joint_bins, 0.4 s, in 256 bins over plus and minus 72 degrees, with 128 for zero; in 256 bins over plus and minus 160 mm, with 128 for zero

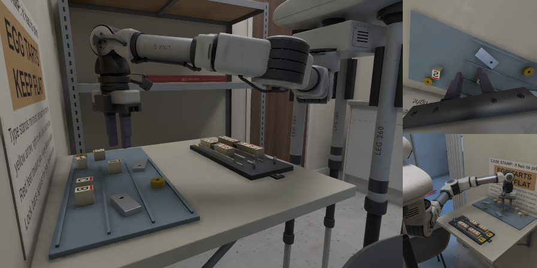R joints -33 97 83 78 84 98 103, 829 -65 68, -1 -1 -100, -52 86 0, 35. Torso joints 588. Base. Camera 913 515 194, -45 -87 -20, -88 47 -2

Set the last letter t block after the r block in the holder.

153 128 132 83 132 127 177 81 128 128 128 128
